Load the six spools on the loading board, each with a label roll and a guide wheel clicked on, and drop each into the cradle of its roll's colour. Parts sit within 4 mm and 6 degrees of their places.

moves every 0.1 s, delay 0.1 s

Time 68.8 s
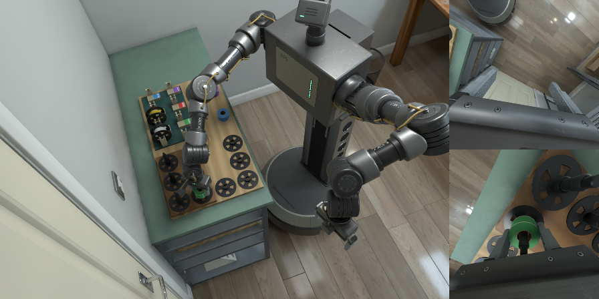C558 R434863424499600499407500537054e449768480 L551788348500600500561500421110e604700379

hold
hold
hold
hold
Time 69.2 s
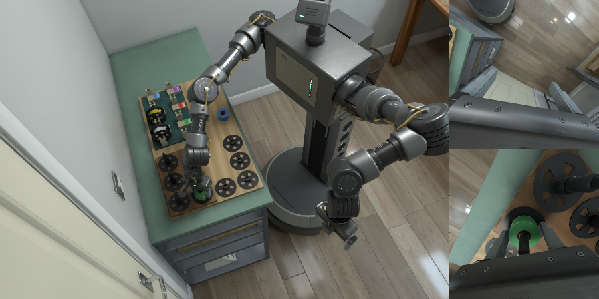C558 R434864424499600499407500536071e450768480 L551788348500600500561500421110e604700379

hold
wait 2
R500490500
R500479500499500500500
R500469500496499501500
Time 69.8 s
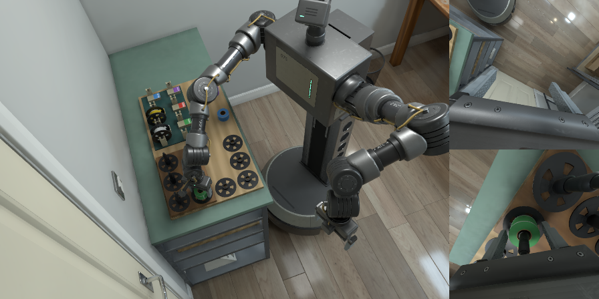C558 R434862424499600499407500536071e448765480 L550788348500600500561500421110e604700379

R502466501492498502500
R504465502487496503500
R508468502484495503497
R512474503483495503500
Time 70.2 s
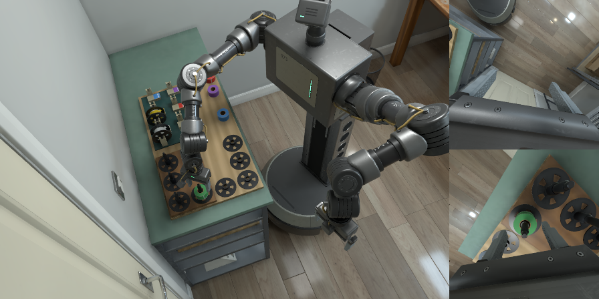C558 R435848424496599486405501533071e436754493 L551788348500600500561500421110e604700379

R516481503482495503500
R522492504482494503490
R526501505482494503480
R527508506483494503500
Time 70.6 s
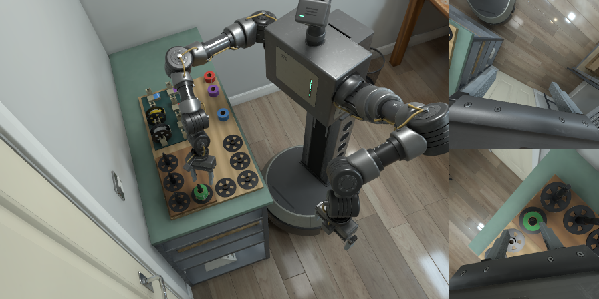C558 R441842425493593464403503526058e428752504 L551788348500600500561500421110e604700379

R526511507483494503493
R525514506482494503500
R522516506482495503500
R518519505482495503500e492543528
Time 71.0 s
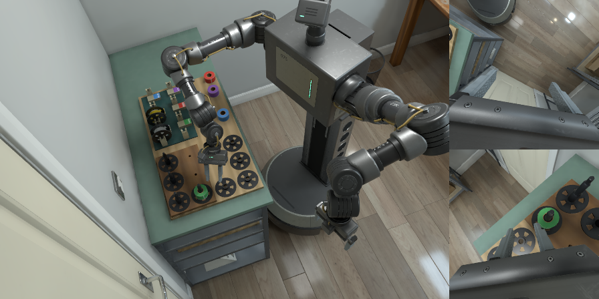C558 R453847428494579439401504515041e422766517 L551788348500600500561500421110e604700379

R515522505482495504500
R511524504482494504500
R508526504483494504500
R503522503485496503500
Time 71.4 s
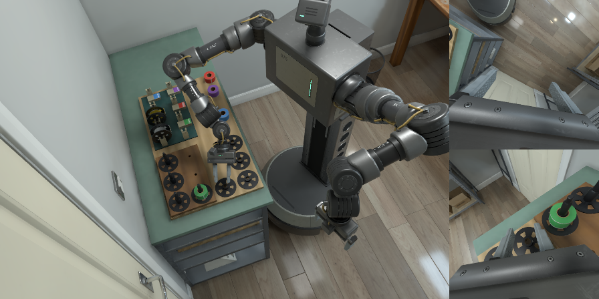C558 R459856430496562422400502507041e421787529 L551788348500600500561500421110e604700379

R501518502488497502500
R500510500493498502500
hold
hold
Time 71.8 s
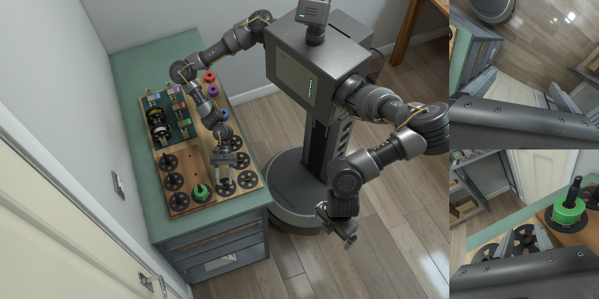C558 R459862431497550414400500503041e423797534 L550788348500600500561500421110e604700379

R500501500
hold
R500500500499500500500
hold
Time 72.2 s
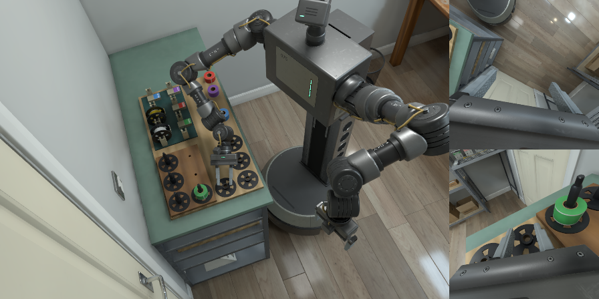C558 R459862431497550414400500503041e423797534 L550788348500600500561500421110e604700379

hold
R500506500
R500513500501499499500
R500516500
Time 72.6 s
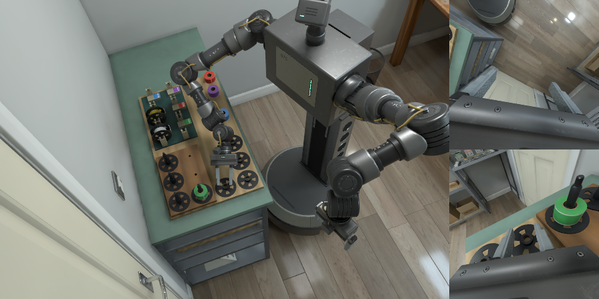C558 R459864430497550413400500503041e424799534 L551788348500600500561500421110e604700379

R500514500
R501509501
R500503500
hold
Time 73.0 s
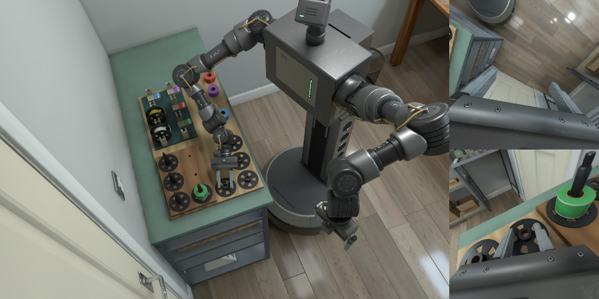C558 R460868430498550414400500502041e425801534 L550788348500600500561500421110e604700379

R500500500500500500473
hold
hold
hold
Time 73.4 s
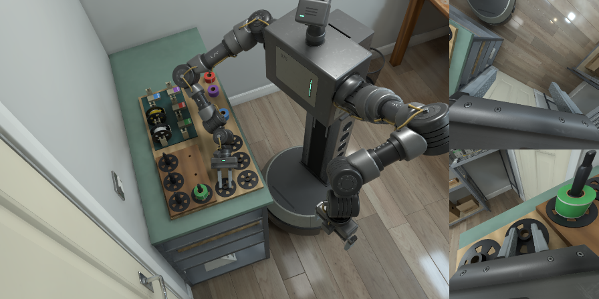C558 R460868430498550414400500502025e425801534 L550788348500600500561500421110e604700379

hold
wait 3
R499490500500501500500
R499479500500502500500e494486499
R496466499500504500500e491478499
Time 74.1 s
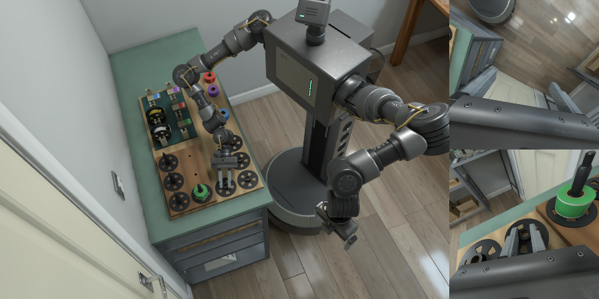C558 R459866430497550414400500503024e424799534 L550788348500600500561500421110e604700379

R492458498500506500500e490473499
R486452495500508500500e489468498
R480452494500509500500e489464497
R474454492500509500500e491462496
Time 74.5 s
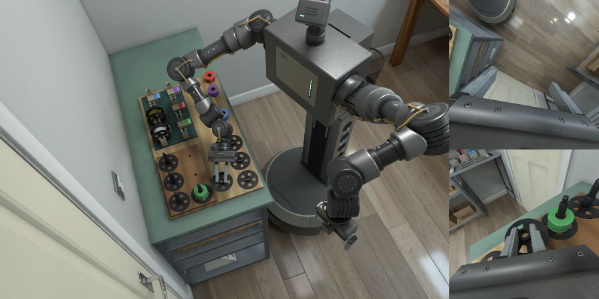C558 R455849429489550414401500512024e420786533 L551788348500600500561500421110e604700379

R470457491500509500500e493461495
R467460489500510500500
R465468489500511500500
R468492490501511500500
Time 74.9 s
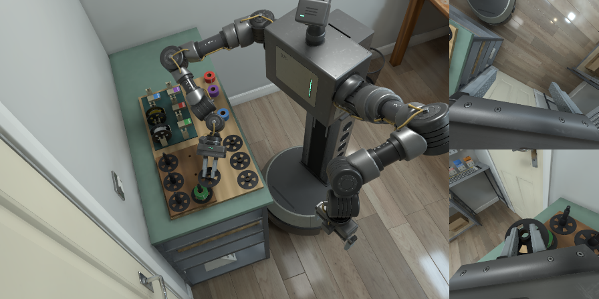C558 R443832425478550416403501526024e417772531 L550788348500600500561500421110e604700379

R474517493501510500500
R484527496
R494522499
R499513501
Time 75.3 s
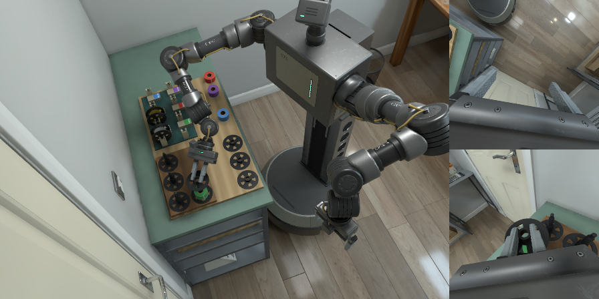C558 R433837422469551420407500536024e419777529 L550788348500600500561500421110e604700379

R501506501
R501502500500501500500
hold
hold
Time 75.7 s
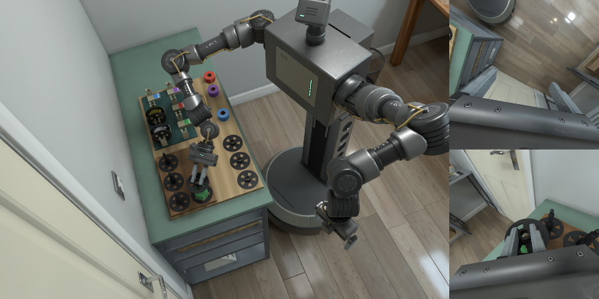C558 R434839422468551420407500537024e419778529 L551788348500600500561500421110e604700379

hold
hold
hold
hold
R500506501
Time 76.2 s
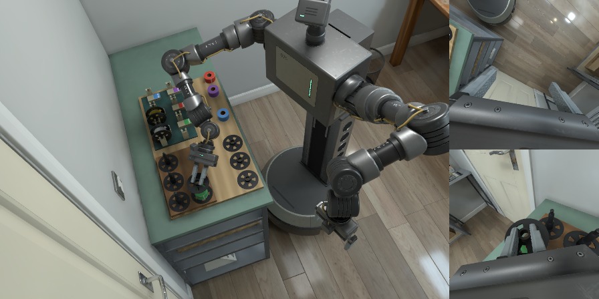C558 R434839422468551420407500537024e419778529 L551788348500600500561500421110e604700379

R500513501499500500500e502507498
R500517501e502509499
R500517500
R500519500
